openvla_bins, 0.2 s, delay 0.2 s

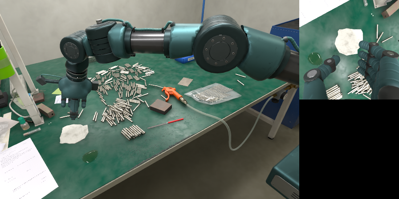R -271 35 647, -31 73 60, -26 -68 69, 39, tips 0 -30 144, 35 28 146, 12 28 146, -12 28 146, -35 28 146. Camera 513, -5 -82 -56

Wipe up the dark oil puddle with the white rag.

118 149 146 131 122 136 81 128 128 128 128 128 128 128 128 128 128 128 128 128 128 128
